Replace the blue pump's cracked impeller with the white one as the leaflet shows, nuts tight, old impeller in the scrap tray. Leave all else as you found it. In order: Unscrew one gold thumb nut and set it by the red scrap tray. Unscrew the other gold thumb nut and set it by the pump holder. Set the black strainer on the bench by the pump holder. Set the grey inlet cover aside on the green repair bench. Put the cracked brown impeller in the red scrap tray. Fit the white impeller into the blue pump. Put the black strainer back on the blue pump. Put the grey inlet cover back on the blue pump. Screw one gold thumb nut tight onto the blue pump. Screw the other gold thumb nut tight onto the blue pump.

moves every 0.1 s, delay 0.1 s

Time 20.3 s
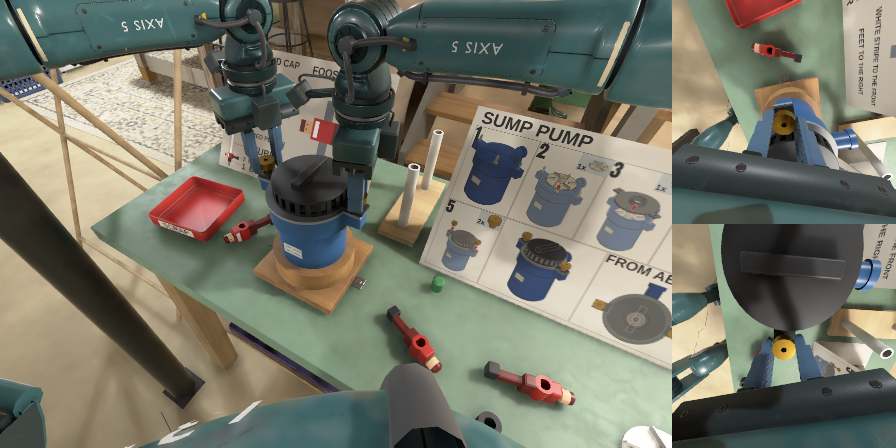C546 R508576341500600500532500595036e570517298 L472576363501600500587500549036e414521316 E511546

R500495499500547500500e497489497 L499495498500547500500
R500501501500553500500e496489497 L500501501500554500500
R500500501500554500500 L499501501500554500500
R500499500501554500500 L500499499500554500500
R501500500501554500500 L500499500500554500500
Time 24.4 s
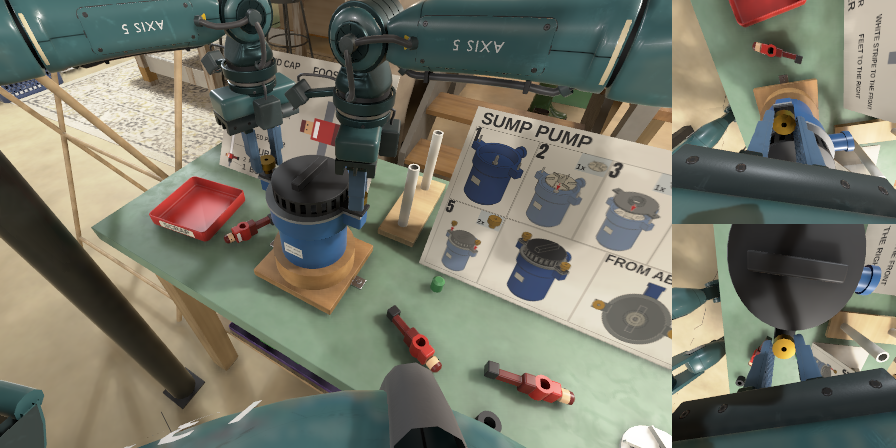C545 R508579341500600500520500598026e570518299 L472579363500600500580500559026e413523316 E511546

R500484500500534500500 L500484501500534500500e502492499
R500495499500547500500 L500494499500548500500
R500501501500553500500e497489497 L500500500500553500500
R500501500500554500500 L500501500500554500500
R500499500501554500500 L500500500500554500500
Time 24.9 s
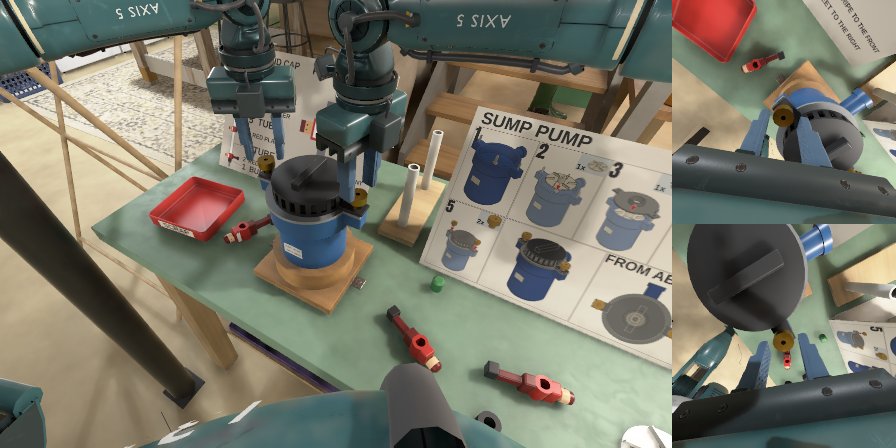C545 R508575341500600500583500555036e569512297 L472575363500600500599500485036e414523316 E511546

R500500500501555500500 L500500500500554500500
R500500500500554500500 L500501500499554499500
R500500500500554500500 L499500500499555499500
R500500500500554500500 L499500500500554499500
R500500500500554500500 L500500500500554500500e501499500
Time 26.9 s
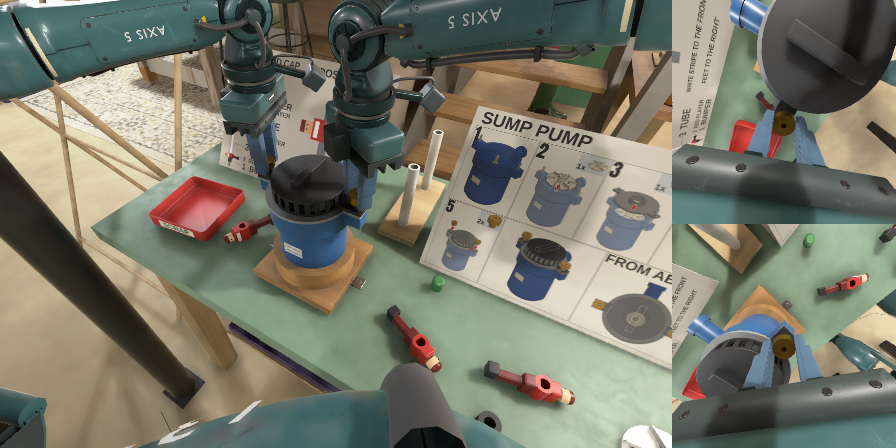C545 R508579341500600500563500423026e566508296 L472579363500600500496500400026e413527317 E511546

R500501501500445500500 L500501500500446501500
R500501501500445500500 L500501500500446500500e501495500
R500501500500446500500 L500501500500446500500
R500501500500445500500 L501501500500444500500
R500501500499445500500 L501501500500444501500
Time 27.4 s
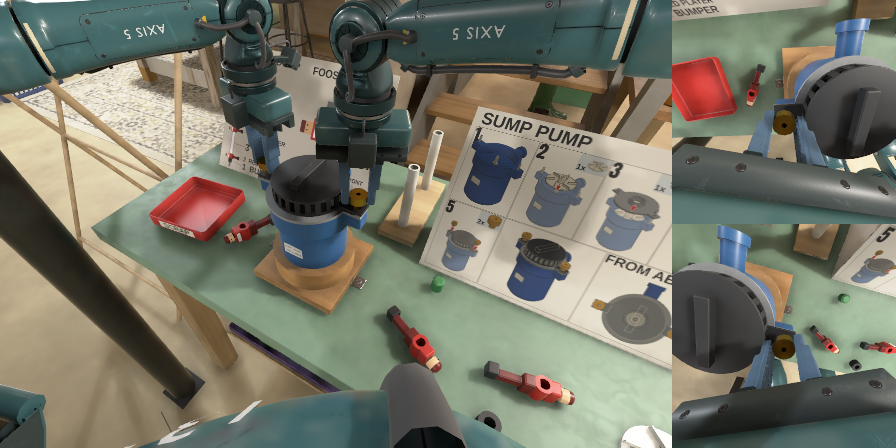C545 R508579341500600500599500516026e569513298 L472579363500600500584500446026e413526317 E511546

R500501500499445500500 L501501500500446501500
R500501500500445500500e501506502 L500501500500446501500
R500501500500446500500 L500501500500445501500
R500501500500449500500 L500501500500449501500e501493499
R500501500500468500500 L500501500500469501500
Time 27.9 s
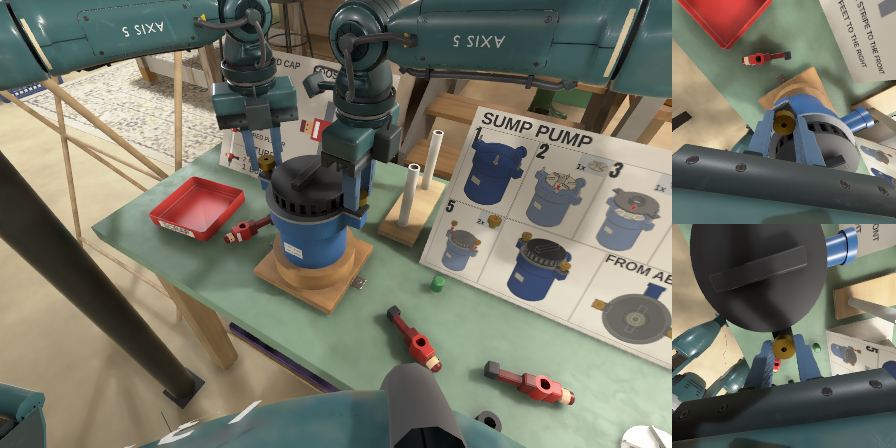C545 R508579341500600500537500593026e570517299 L472579363501600500589500545026e413524316 E511546

L500501500500489501500
hold
R500501500500500500500
hold
R500500500500502500510 L500500500500502501510
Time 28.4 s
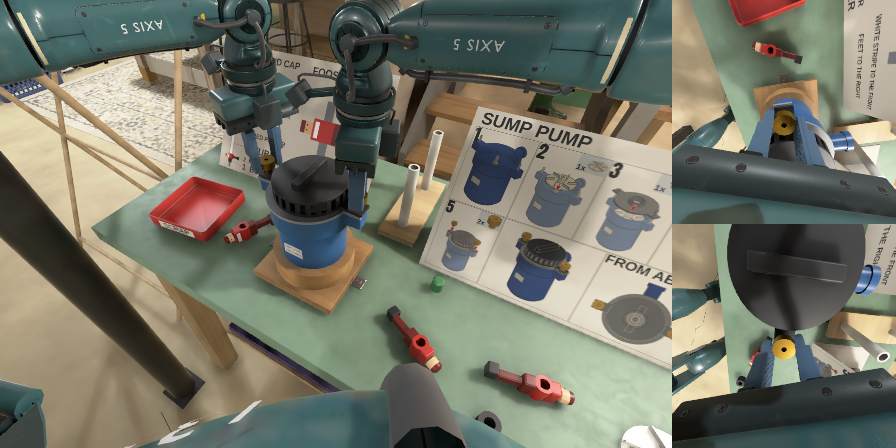C545 R508579341500600500518500598026e570518299 L472579363501600500579499561026e413523316 E511546

R500492501500509500500 L500492500500509501500
R500485501500518500500 L500484501500518500500
R500488500500533500500 L500487501500533500500
R500496499500547500500 L500496500500547500500
R500500500500553500500 L500500500500553500500
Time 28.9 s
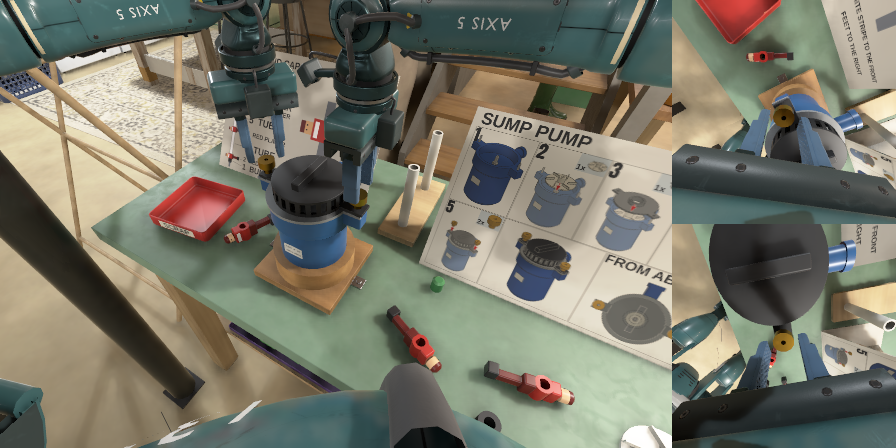C545 R508575341500600500563500578036e569514298 L472575363500600500599500516036e414523316 E511546

R500500500500554500500 L500500500500554499500
R500499500500554500500e496488496 L500500500499554499500
R500500500500554500500 L500500500500554500500
R500500501500554500500 L500500500500554500500
R500500500500554500500 L500501500500554500500e500501500
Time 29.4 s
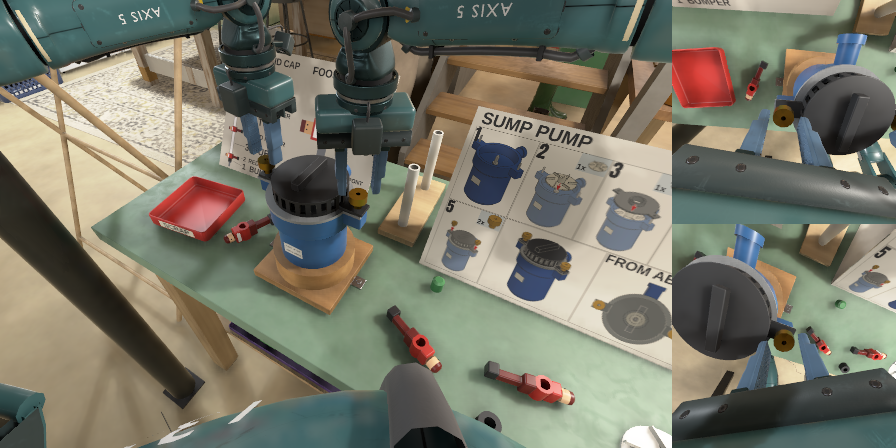C545 R508575341500600500599500485036e567509296 L472575363500600500564500423036e414525317 E511546

R500500500500554500500 L500500501500554499500
R500500500500554500500 L500499500500555499500
R500500500500554500500 L500500500500554500500
R500500500500554500500 L500501500499554500500
R500500500500554500500e491486494 L500500500499554500500
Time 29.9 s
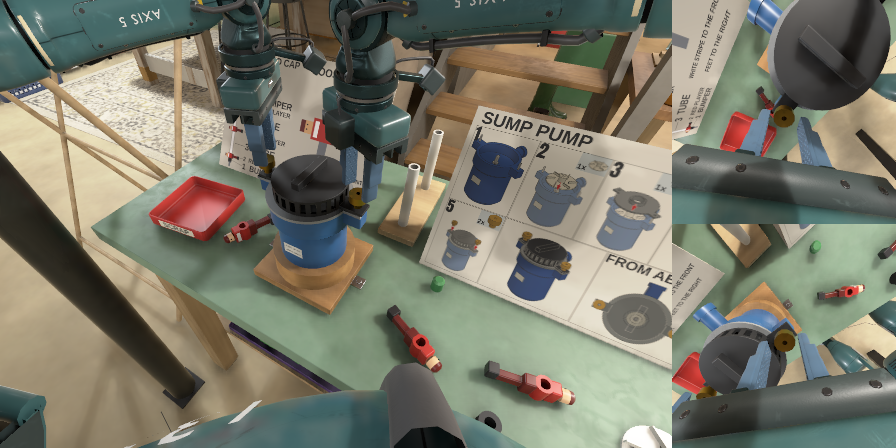C545 R508575341500600500538500407036e565504294 L472574363500600500466500406036e414526317 E511546

R501501500500552500500 L500502500500552499500
R500507500500539500500 L500508500500539499500
R500513500500526500496 L500513500500526500496
R500511500500520500500 L500511500500520500500e499503500
R501505500500514500464 L500505500500514500466e500499500
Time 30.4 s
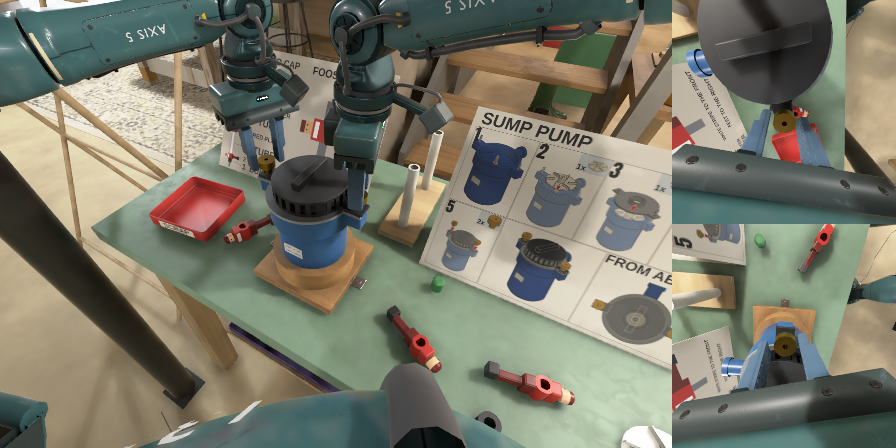C545 R508579341500600500471500404032e561501293 L472579363500600500414500448032e413529317 E511546

R500501500500487500500 L500501500500488500500e499498499
R500501501500459500500 L501500500500460500500
R500501501500447500500 L501500500500447500500
R500501501500445500500 L501500500500445501500
R500501501500445500500 L501501500500445501500
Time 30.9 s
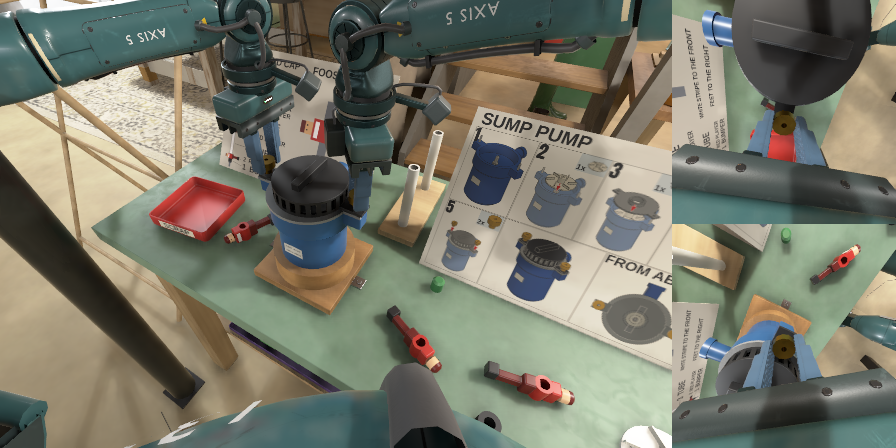C545 R508579341500600500536500407027e564505295 L472579363500600500465500406027e413529317 E511546

R500501501500444500500 L501501500500446501500
R500501501500444500500 L501501500500445500500e501496500
R500501501500445500500 L501501500500445500500
R500501500500445500500 L501501500500446500500
R500501500499444500500 L501501500500445501500
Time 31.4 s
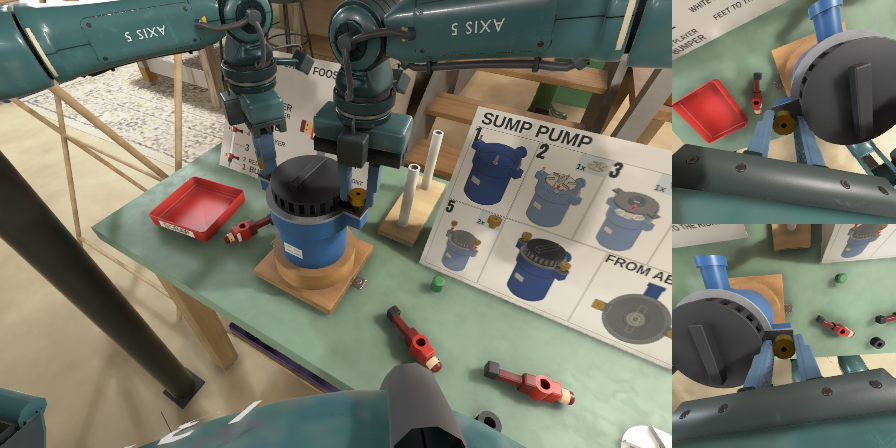C545 R508579341500600501599500483026e568511297 L472579363500600500563500422026e413527317 E511546

R500501500499443500500 L502501501500444501500
R500501500500444500500 L502501501501444500500e500495499
R500501500500445500500 L501501502501446500500
R500502500499445500500e502505501 L501501502501446501500
R500502500499445500500 L501501502500444501500
